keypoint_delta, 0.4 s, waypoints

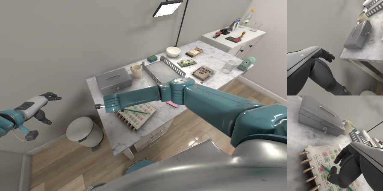R -116 522 317, 0 100 -2, 20 2 98, 4, tips 18 33 105, 18 60 106, 6 43 74. L -417 397 226, -14 94 30, -2 30 -95, 96, tips 15 12 123, 21 -105 124, 4 -106 125. Base. Head -20 52. Camera 589, 0 79 62, 100 0 0

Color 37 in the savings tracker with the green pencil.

R500504500500500496502500506t500497502i499504502m500501501 L500500500t500500500i500500500m500500500 B500500500
